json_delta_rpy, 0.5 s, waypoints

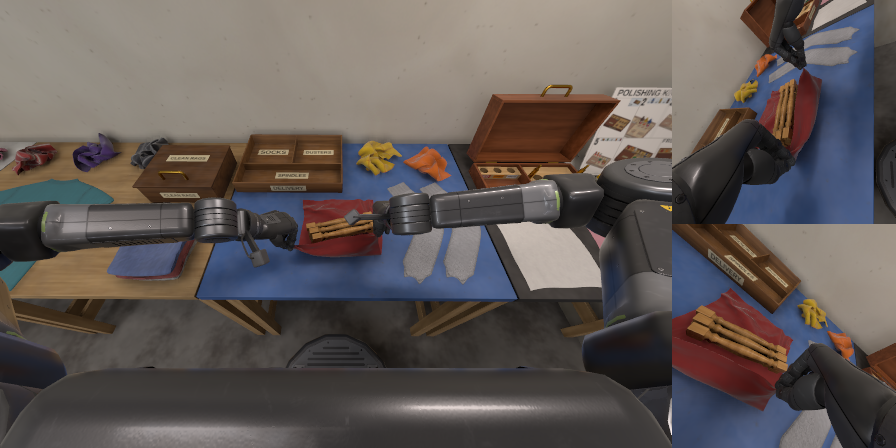R 406 -115 104, -5 0 -100, 100 3 -5, 0, tips 12 42 124, 19 51 125, 5 49 125, -13 47 121, -28 49 109. L 363 129 102, 0 0 -100, -69 73 0, 0, tips 13 -47 123, 23 -48 125, 4 -51 125, -12 -47 122, -27 -48 110. Base. Head 0 54. Camera 67 1 623, 58 0 -82, 0 -100 0

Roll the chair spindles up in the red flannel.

{"right": {"position": {"x": 43.6, "y": -3.4, "z": 1.4}, "rotation": {"roll": -0.2, "pitch": 5.2, "yaw": 3.3}, "thumb": {"thumb_x": 5.3, "thumb_y": 21.7, "thumb_z": -9.0}, "index": {"index_x": 0.7, "index_y": -13.9, "index_z": -5.5}, "middle": {"middle_x": 0.2, "middle_y": -4.4, "middle_z": -2.3}, "ring": {"ring_x": 0.0, "ring_y": 0.5, "ring_z": 0.9}, "little": {"little_x": 0.1, "little_y": 0.0, "little_z": 0.0}}, "left": {"position": {"x": 38.0, "y": -2.8, "z": 3.0}, "rotation": {"roll": 0.8, "pitch": 0.5, "yaw": 3.5}, "thumb": {"thumb_x": 4.2, "thumb_y": -16.7, "thumb_z": -7.8}, "index": {"index_x": -2.8, "index_y": 10.9, "index_z": -4.8}, "middle": {"middle_x": 0.4, "middle_y": 5.7, "middle_z": -2.9}, "ring": {"ring_x": 0.0, "ring_y": 0.1, "ring_z": 0.0}, "little": {"little_x": 0.1, "little_y": 0.0, "little_z": 0.0}}, "base": {"forward": -0.1, "left": 0.0, "turn_left": 0.0}}
